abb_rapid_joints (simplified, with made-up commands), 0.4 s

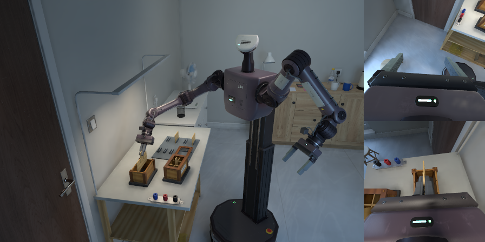R joints 37 46 -38 66 -47 1 -142, 660 -289 183, 57 48 -67, 67 -74 3, 3. L joints 154 32 91 122 75 20 -84, 270 511 377, 65 -21 -73, -38 -92 -8, 110. Torso joints 861. Base. Camera 1186 1094 1055, -47 -78 -41, -84 53 -4
T_ROB_R: MoveAbsJ [37.3,46.2,-37.8,65.7,-47.3,1.2,-142.3], v10, fine, tool0;
T_ROB_R: g_MoveTo 3.2;
T_ROB_L: MoveAbsJ [153.6,31.9,90.9,121.6,74.8,20.0,-83.6], v10, fine, tool0;
T_ROB_L: g_MoveTo 110.0;
Set_torso [861.1];
Set_base [0.0,0.0,0.0];

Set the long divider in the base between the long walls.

T_ROB_R: MoveAbsJ [39.2,45.2,-38.3,62.3,-49.1,2.7,-142.6], v40, fine, tool0;
T_ROB_R: g_MoveTo 0.0;
Set_base [0.0,0.1,0.0];
